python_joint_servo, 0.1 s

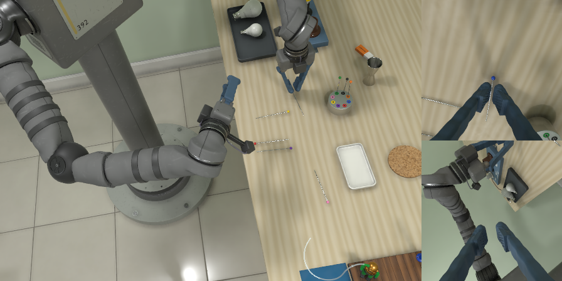R joints 61 19 -56 71 -80 97 9, 511 77 244, -46 85 -25, -26 -40 -88, 16. L joints 73 50 -85 92 108 -98 40, 551 298 38, 0 0 -100, 55 84 0, 4. Camera 1006 -392 1129, -41 31 -86, 74 66 -12
right.servo_j([1.070, 0.324, -0.985, 1.244, -1.397, 1.687, 0.161])
right.gripper.move(0.016)
left.servo_j([1.269, 0.867, -1.490, 1.614, 1.889, -1.715, 0.698])
left.gripper.move(0.004)

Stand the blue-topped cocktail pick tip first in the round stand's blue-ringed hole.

left.servo_j([1.242, 0.872, -1.491, 1.612, 1.859, -1.686, 0.695])
left.gripper.move(0.007)
